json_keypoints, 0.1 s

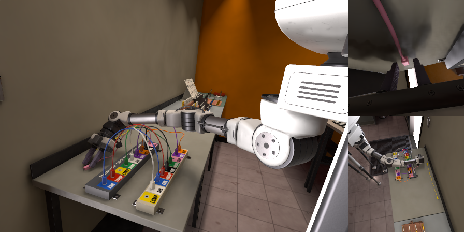R 843 261 22, -25 68 -69, -94 -35 0, 32. Base. Camera 115 468 449, 71 -65 -27, -65 -75 8
{"arm": {"points": [874.0, 179.7, 105.1, 867.7, 270.2, 22.4, 819.1, 251.8, 22.3]}, "base": [0.0, 0.0, 0.000]}

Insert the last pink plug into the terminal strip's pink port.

{"arm": {"points": [873.8, 181.2, 99.4, 867.6, 271.7, 16.7, 818.9, 253.4, 16.6]}, "base": [0.1, -0.1, 0.000]}
